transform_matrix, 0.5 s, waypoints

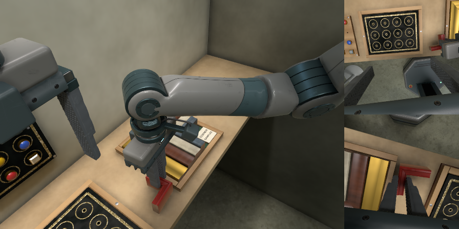R 564 32 53, 0 0 -100, -5 100 0, 17. L 564 231 300, 0 0 -100, 0 -100 0, 128. Base. Camera 342 271 553, 43 -61 -67, -84 -54 -5
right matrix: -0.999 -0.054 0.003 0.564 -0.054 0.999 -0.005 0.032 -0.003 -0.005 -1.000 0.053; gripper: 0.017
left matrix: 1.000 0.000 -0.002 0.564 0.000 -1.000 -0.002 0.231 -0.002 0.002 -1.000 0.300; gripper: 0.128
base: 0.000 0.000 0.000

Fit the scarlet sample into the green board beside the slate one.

right matrix: -0.971 -0.238 -0.001 0.566 -0.238 0.971 -0.004 0.021 0.002 -0.003 -1.000 0.103; gripper: 0.000
left matrix: 1.000 0.000 -0.001 0.563 0.000 -1.000 -0.001 0.230 -0.001 0.001 -1.000 0.300
base: 0.000 0.000 0.001
